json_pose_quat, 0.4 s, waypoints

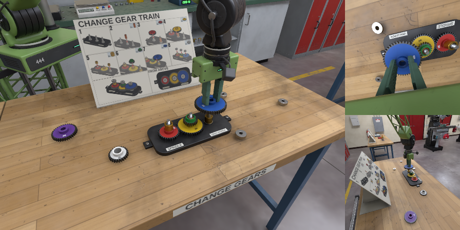R 918 -50 940, 0 0 -100, -59 -81 0, 27. Base. Camera 1047 -540 1279, -37 70 -61, 89 45 -2
{"arm": {"position": [0.918, -0.050, 0.940], "rotation": [0.000, -0.951, 0.309, -0.002], "gripper": 0.027}, "base": [0.000, 0.000, 0.000]}

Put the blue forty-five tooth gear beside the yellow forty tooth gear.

{"arm": {"position": [0.917, -0.050, 0.921], "rotation": [0.000, -0.952, 0.305, -0.001], "gripper": 0.000}}
